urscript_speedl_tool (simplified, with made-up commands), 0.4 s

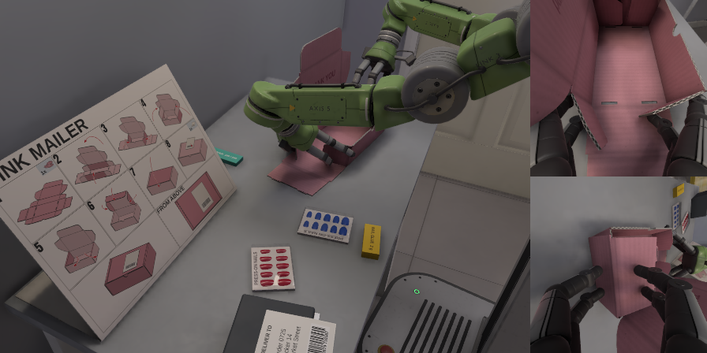R 265 537 1057, -37 75 -55, -49 -66 -57, 43, tips 19 -30 147, 18 29 146, -18 42 148, -18 -30 147. L 115 584 892, 44 73 52, 77 -1 -64, 126, tips 20 98 133, 18 -57 147, -18 -47 148, -18 52 145. Base. Camera 612, 0 60 80, 100 0 0

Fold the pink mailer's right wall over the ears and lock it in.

right: speedl(in_tool([0.002, 0.003, -0.014, -0.24, 0.01, 0.03]), a=5)
right: rq_move(164)
right: set_thumb([0.000, 0.000, 0.000])
right: set_index([0.000, -0.006, 0.000])
right: set_middle([0.000, -0.007, -0.001])
right: set_ring([0.000, 0.000, 0.000])
left: speedl(in_tool([0.001, 0.000, 0.001, 0.00, 0.00, 0.00]), a=5)
left: rq_move(14)
left: set_thumb([-0.002, -0.032, 0.022])
left: set_index([0.000, 0.000, 0.000])
left: set_middle([0.000, 0.000, 0.000])
left: set_ring([0.000, 0.000, 0.000])
set_base([0.000, 0.000, -0.002])
